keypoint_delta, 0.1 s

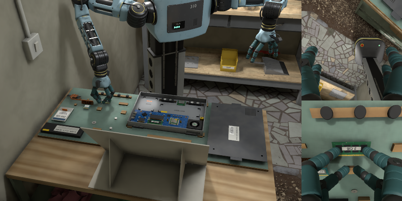R -263 886 1183, -3 99 -14, 97 0 -23, 36, tips 18 -27 131, 19 26 131, -19 10 128, -19 -12 128. L 508 706 1264, 0 100 0, -93 0 -36, 112, tips 19 66 131, 19 -66 131, -19 -66 131, -19 66 131. Base. Camera 925, -2 60 80, 100 3 0

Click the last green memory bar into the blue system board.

R500501500514500496485500503t500515496i500479493m500493497r500507497 L500500500500500499500500499 B500500500
